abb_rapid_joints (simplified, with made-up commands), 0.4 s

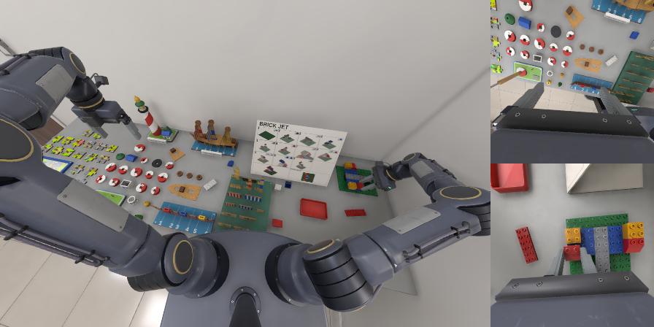R joints 62 59 30 53 -24 71 -121, 448 -564 71, 4 34 -94, 99 -12 0, 31. L joints 10 12 -16 77 -15 83 -24, 416 454 398, 0 0 -100, 0 -100 0, 110. Torso joints 563. Base. Camera 44 3 805, 56 3 -83, 6 -100 0
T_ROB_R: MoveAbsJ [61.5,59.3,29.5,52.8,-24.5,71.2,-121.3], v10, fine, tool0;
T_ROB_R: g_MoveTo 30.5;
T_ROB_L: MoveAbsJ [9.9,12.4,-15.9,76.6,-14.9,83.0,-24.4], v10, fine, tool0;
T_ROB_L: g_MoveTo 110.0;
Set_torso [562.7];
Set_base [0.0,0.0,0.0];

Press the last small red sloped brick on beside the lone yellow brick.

T_ROB_R: MoveAbsJ [60.9,59.3,29.1,53.7,-25.1,69.8,-120.4], v10, fine, tool0;
T_ROB_R: g_MoveTo 0.0;
Set_base [0.1,0.2,0.0];
